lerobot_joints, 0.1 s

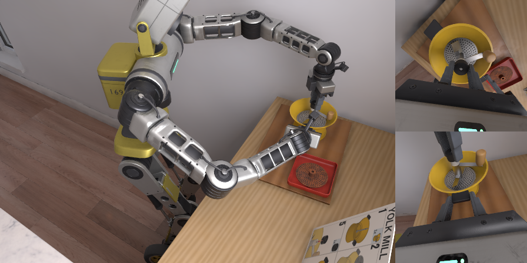R joints 66 30 -79 76 -69 36 -50, 562 8 102, 26 81 -53, 95 -30 0, 40. L joints 94 10 -101 46 100 -85 -127, 594 107 149, 0 0 -100, 32 -95 0, 31. Torso joints 424. Base. Camera 369 -867 955, -16 69 -71, 98 17 -6
{"right_j1.pos": 65.6, "right_j2.pos": 29.6, "right_j3.pos": -78.8, "right_j4.pos": 76.2, "right_j5.pos": -69.3, "right_j6.pos": 35.8, "right_j7.pos": -50.1, "right_grip.pos": 36, "left_j1.pos": 94.3, "left_j2.pos": 10.0, "left_j3.pos": -101.3, "left_j4.pos": 45.5, "left_j5.pos": 100.3, "left_j6.pos": -85.4, "left_j7.pos": -126.9, "left_grip.pos": 28, "t1.pos": 424.1, "forward.pos": 0.0, "left.pos": 0.0, "turn_left.pos": 0.0}

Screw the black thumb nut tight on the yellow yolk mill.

{"right_j1.pos": 65.7, "right_j2.pos": 29.6, "right_j3.pos": -79.0, "right_j4.pos": 76.4, "right_j5.pos": -69.4, "right_j6.pos": 35.6, "right_j7.pos": -49.8, "right_grip.pos": 27, "left_j1.pos": 94.2, "left_j2.pos": 10.0, "left_j3.pos": -100.9, "left_j4.pos": 45.5, "left_j5.pos": 100.0, "left_j6.pos": -85.5, "left_j7.pos": -130.5, "left_grip.pos": 0, "t1.pos": 424.1, "forward.pos": 0.0, "left.pos": 0.0, "turn_left.pos": 0.0}
